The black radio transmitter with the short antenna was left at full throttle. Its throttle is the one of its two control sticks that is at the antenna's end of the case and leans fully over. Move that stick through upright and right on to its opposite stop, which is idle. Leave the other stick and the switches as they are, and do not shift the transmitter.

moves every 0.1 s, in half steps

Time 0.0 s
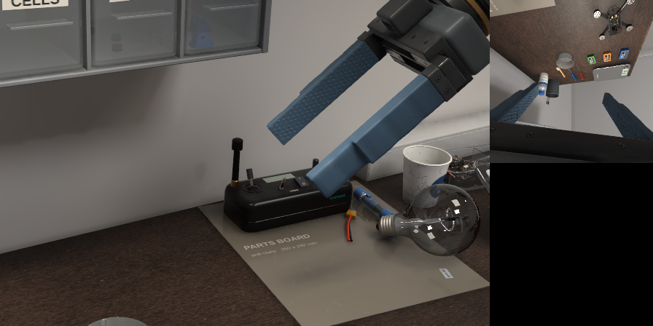C524 R517570412429568479519490402128e610474343

R500500500500500500487
R504502512512490502500
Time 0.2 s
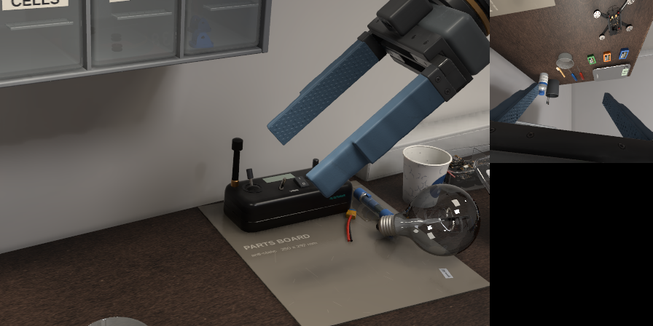C524 R517570412430568479520491402128e610474343

R510504527533474503474
R515508542551462502500
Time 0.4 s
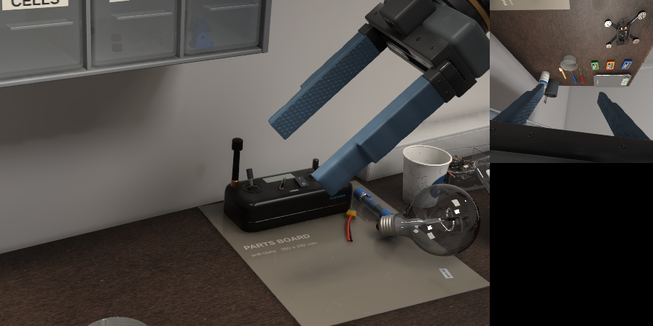C524 R519571416431570481531506405102e610474344

R516510550561452502483
R517512554565446502500
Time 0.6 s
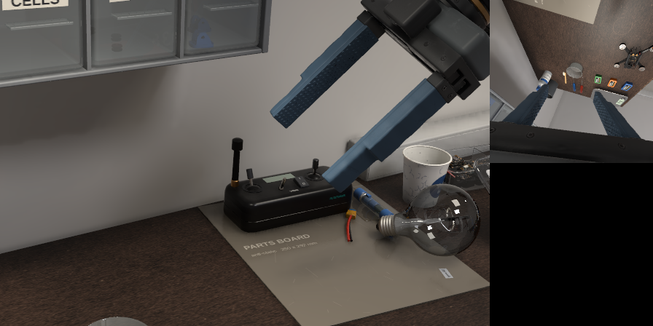C524 R521572421433573485548527416090e609474345

R517512556565446500487
R515512556564444498500
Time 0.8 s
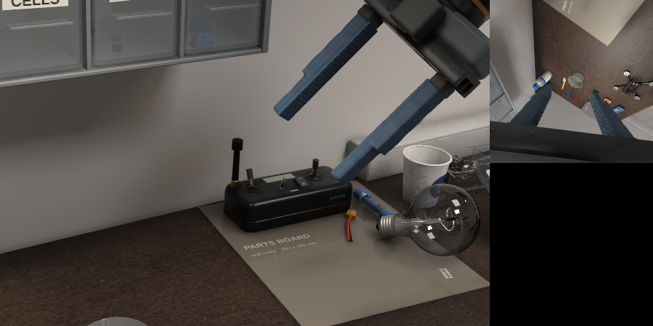C524 R522573428436576490563545437077e608473347

R515512556562442496487
R513512557560442492500
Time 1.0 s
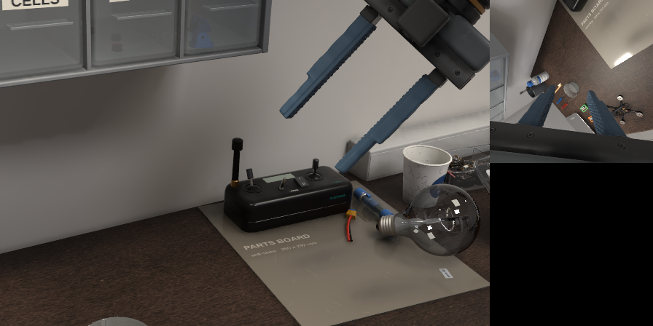C524 R524574434439579494575555464064e607473350

R511512557561440490488
R507514556559440490500
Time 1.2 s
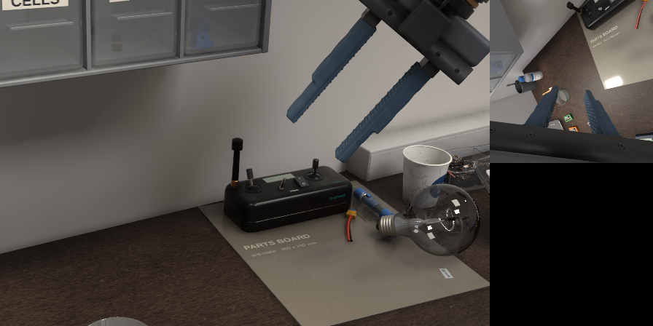C524 R525576440443582499582557494052e606474352

R507514556557440489487
R505514556555438487500
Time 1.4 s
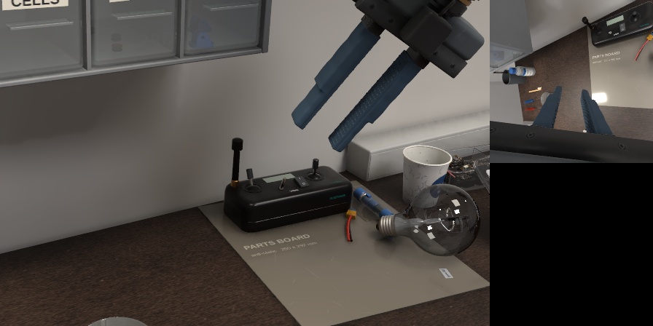C524 R525577446446584504582552524039e605474355

R503514556554436485487
R501514557552436483500
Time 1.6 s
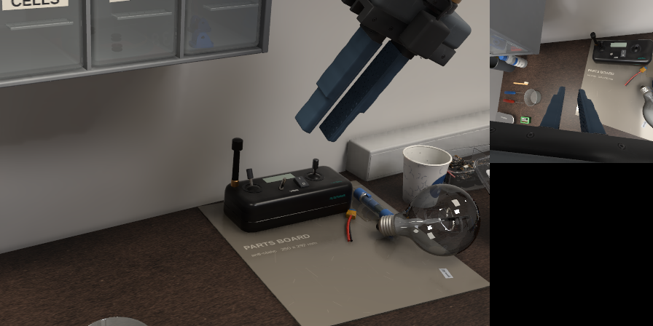C524 R526579452449586508575539553026e603474358

R499516557551436480487
R497516555549436478500
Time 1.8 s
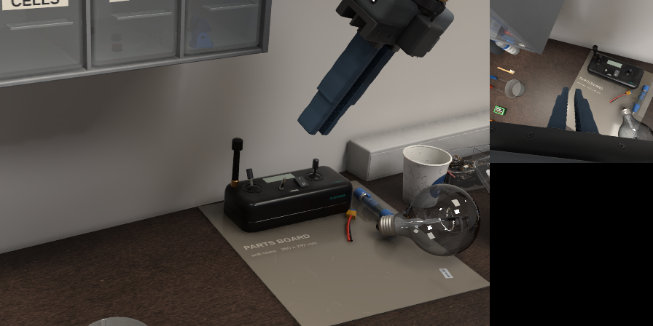C524 R525581458454588512562522575013e601474362

R495516556549434478487
R493516554547434476500
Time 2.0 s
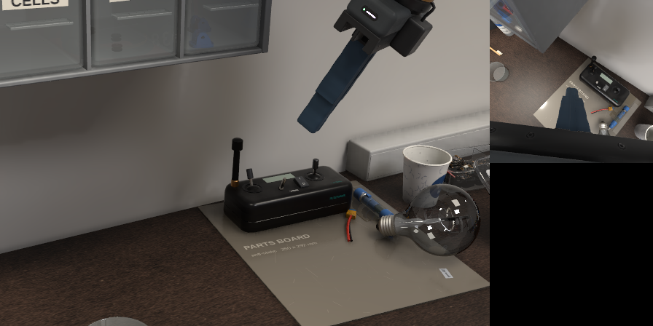C524 R525582464458589517542503591000e599475365

R488516553545434475500
R486516551542432471500
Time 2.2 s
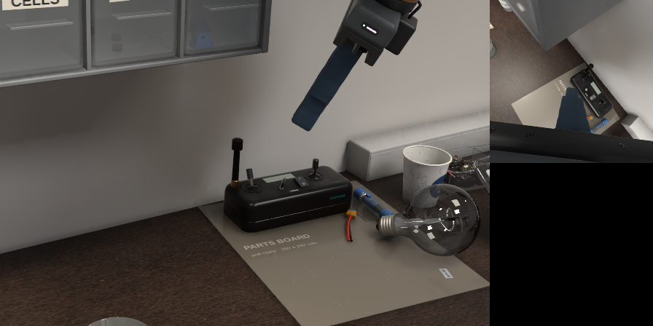C524 R523584469462590521518485597000e597476369

R484516551540432469500
R482518552540432469500
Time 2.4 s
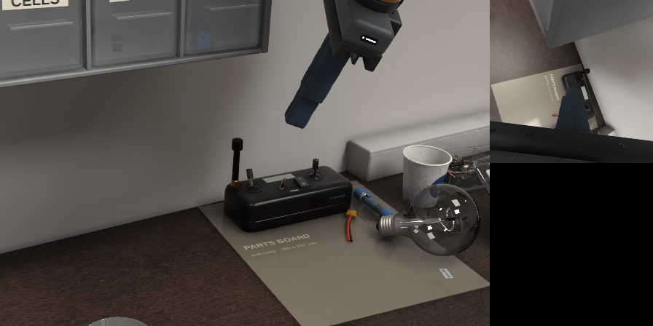C524 R521586475467591525490470595000e594477373

R480518550537432468500
R477518546528448473500
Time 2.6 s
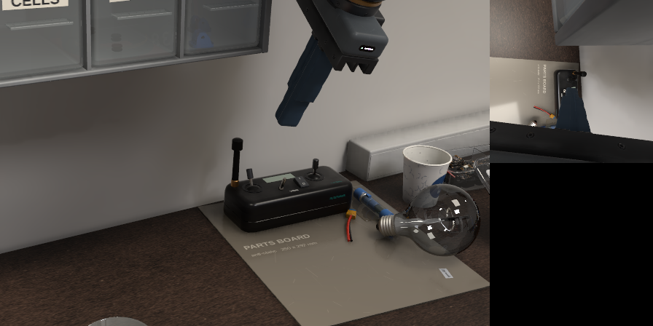C524 R519588480471591529464461585000e591478376

R473518545516472485500
R479514532507490495500
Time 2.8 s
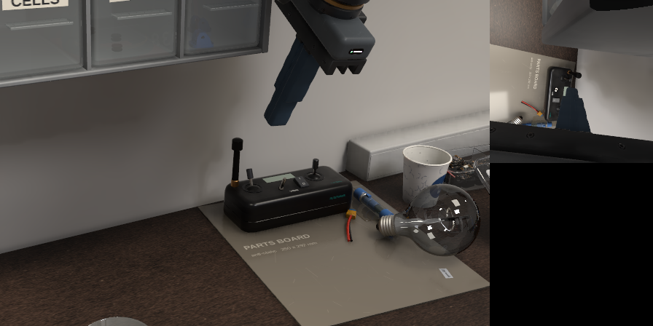C524 R516590485472591531456459580000e588480380

R490506514
R498498502
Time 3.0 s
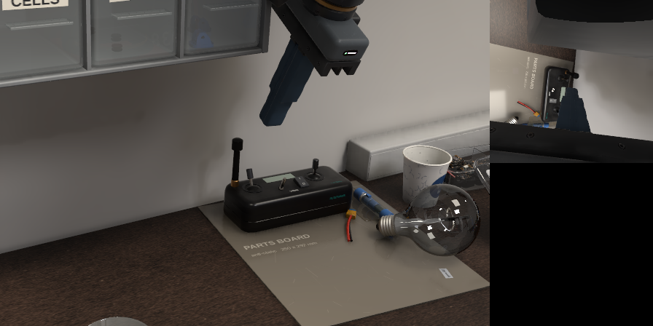C524 R515590485472591531456459580000e587481382

hold
hold
hold
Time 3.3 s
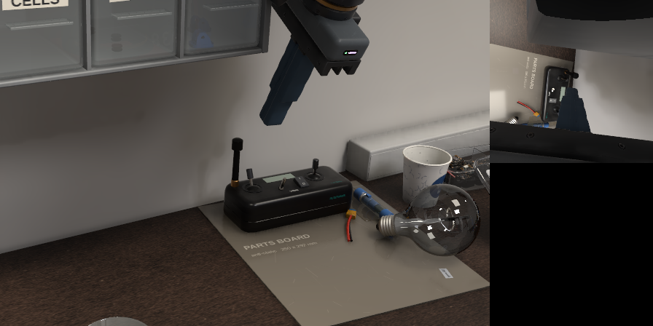C524 R516590485472591532456459580000e587481382

R483536519500500502500
R468570538
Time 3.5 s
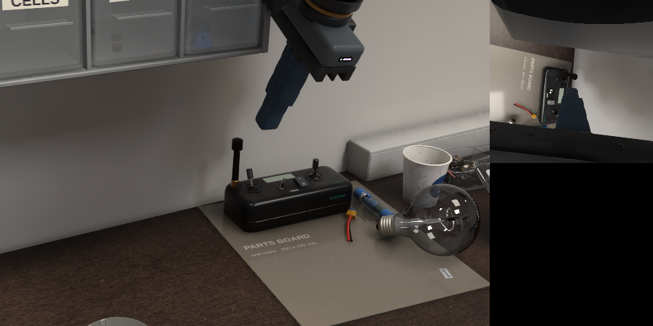C524 R513595488472591532456459580000e585482384

R470584541
R480566530500498502500
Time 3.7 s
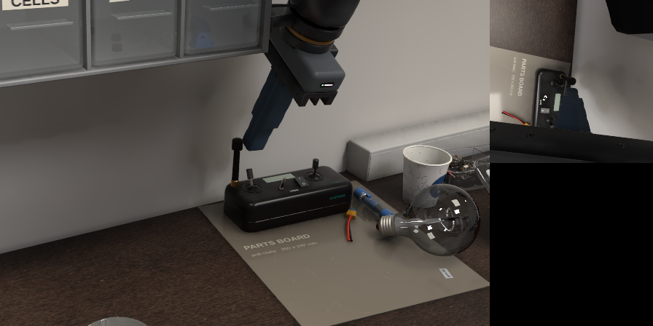C524 R510603492472591531456459580000e581486391

R487554522
R492538515
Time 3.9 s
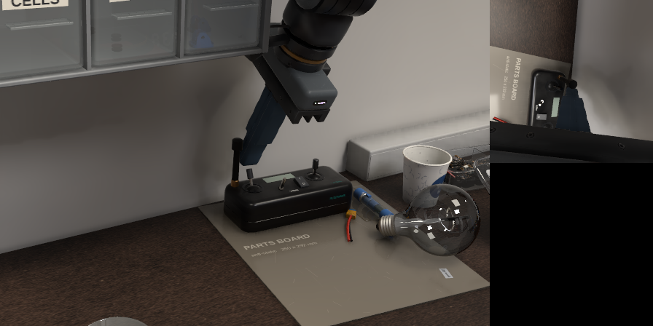C524 R509609494471591531456459580000e578489395

R497520507
R500512500
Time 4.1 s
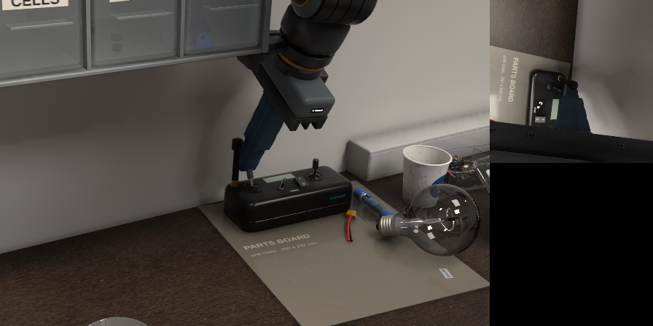C524 R509611495471591531456459580000e578490397

R503502493
R505496491
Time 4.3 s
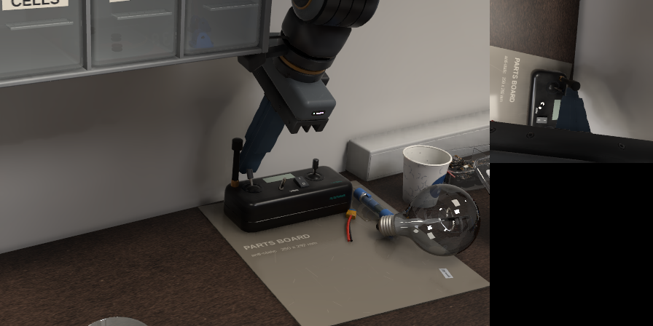C524 R509611494471590531456459580000e578490397

R506490489
R508488487
